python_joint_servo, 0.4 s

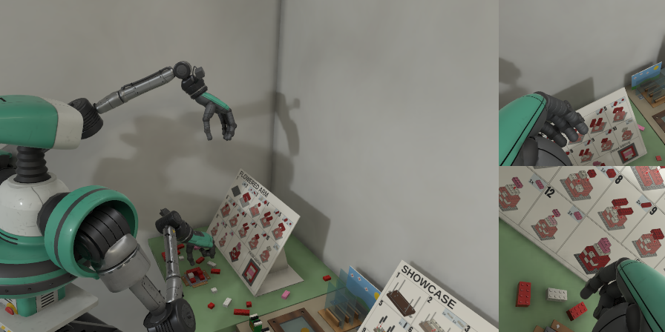R joints 19 25 -35 118 -9 -95 65, 471 -156 60, 8 -1 -100, 87 -48 8, 38, tips 15 10 124, 15 83 125, 6 43 74, -10 41 64, -22 40 58. L joints 125 -11 -81 36 111 -79 26, 510 -197 499, -27 -22 -94, -82 57 10, 45, tips 15 -17 124, 21 -77 125, 4 -77 125, -13 -77 122, -28 -80 109. Torso joints 267. Base. Camera -427 -862 878, 79 47 -38, 52 -85 3
right.servo_j([0.333, 0.438, -0.615, 2.060, -0.154, -1.660, 1.134])
right.gripper.move(0.038)
right.move_thumb(0.015, 0.010, 0.124)
right.move_index(0.015, 0.083, 0.125)
right.move_middle(0.006, 0.043, 0.074)
right.move_ring(-0.010, 0.041, 0.064)
right.move_little(-0.022, 0.040, 0.058)
left.servo_j([2.178, -0.199, -1.419, 0.620, 1.945, -1.374, 0.454])
left.gripper.move(0.045)
left.move_thumb(0.015, -0.017, 0.124)
left.move_index(0.021, -0.077, 0.125)
left.move_middle(0.004, -0.077, 0.125)
left.move_ring(-0.013, -0.077, 0.122)
left.move_little(-0.028, -0.080, 0.109)
torso.move(0.267)
base.move(0.000, 0.000, 0.000)

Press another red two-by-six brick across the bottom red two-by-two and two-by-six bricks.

right.servo_j([0.327, 0.433, -0.641, 2.047, -0.177, -1.654, 1.152])
right.move_middle(0.006, 0.044, 0.074)
right.move_ring(-0.010, 0.040, 0.065)
right.move_little(-0.021, 0.039, 0.060)
left.servo_j([2.178, -0.198, -1.419, 0.621, 1.945, -1.374, 0.454])
left.move_index(0.021, -0.078, 0.125)
left.move_little(-0.028, -0.079, 0.109)
